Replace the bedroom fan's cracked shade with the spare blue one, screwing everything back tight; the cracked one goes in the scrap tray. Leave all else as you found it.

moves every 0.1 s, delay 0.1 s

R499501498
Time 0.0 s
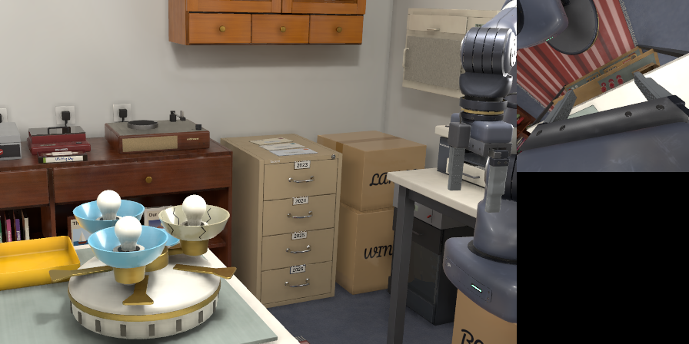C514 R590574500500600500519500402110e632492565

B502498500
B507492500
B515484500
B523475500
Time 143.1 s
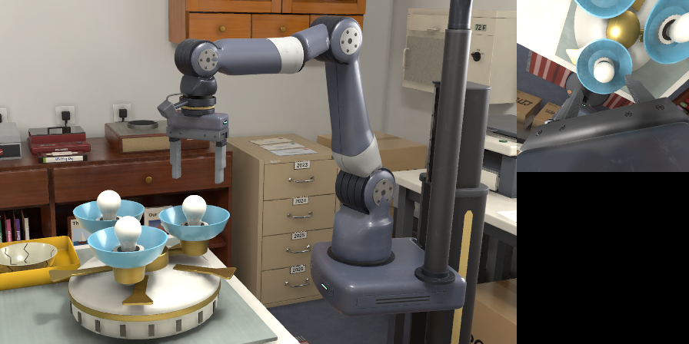C514 R478578560500600499406500534080e548517609

R523477518
R519484515
R515489512
R508495507
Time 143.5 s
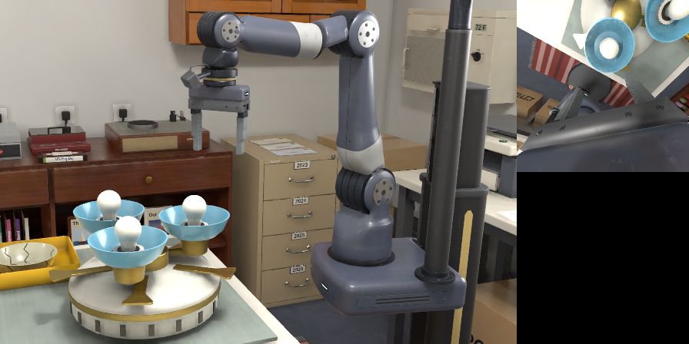C514 R486570566500600499406500534080e557515615

hold
hold
hold
hold
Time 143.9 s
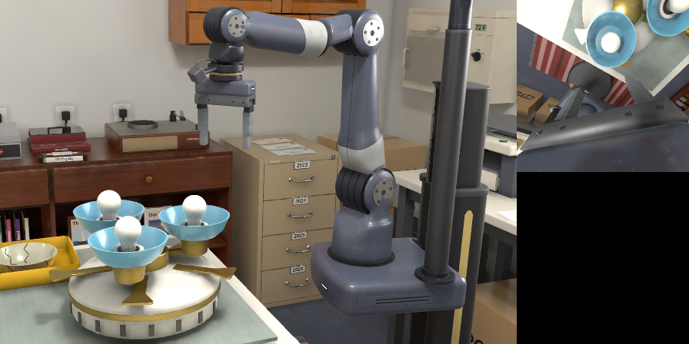C514 R487569567500600500406500534080e557515616

hold
hold
hold
hold
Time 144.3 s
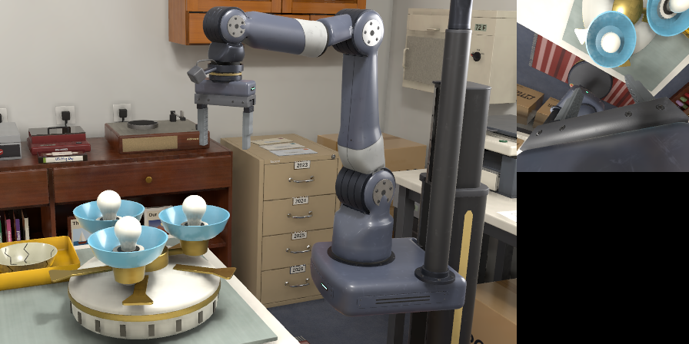C514 R487569567500600500406500534080e557515616

hold
hold
hold
hold
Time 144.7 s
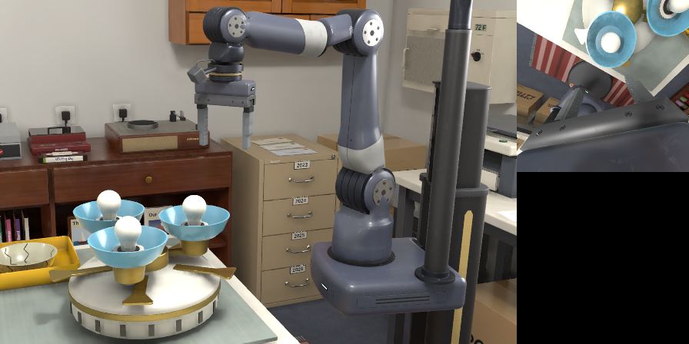C514 R487569567500600500406500534080e557515616

done
